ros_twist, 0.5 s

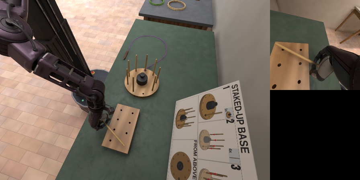R 375 -562 61, 39 8 -92, -64 -69 -34, 0, tips 15 28 91, 16 45 91, 5 36 56, -8 34 50, -18 34 45. Base. Camera 518 -707 628, -5 51 -86, 99 11 1

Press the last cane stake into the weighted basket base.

twist: {linear: {x: 0.005, y: 0.000, z: 0.073}, angular: {x: -0.14, y: 0.16, z: 0.31}}
gripper: {position: 0.000}
thumb: {thumb_x: 0.000, thumb_y: 0.000, thumb_z: 0.000}
index: {index_x: 0.000, index_y: 0.000, index_z: 0.000}
middle: {middle_x: 0.000, middle_y: 0.000, middle_z: 0.000}
ring: {ring_x: 0.000, ring_y: 0.000, ring_z: 0.000}
little: {little_x: 0.000, little_y: 0.000, little_z: 0.000}
cmd_vel: {linear: {x: 0.000, y: 0.000}, angular: {z: 0.000}}
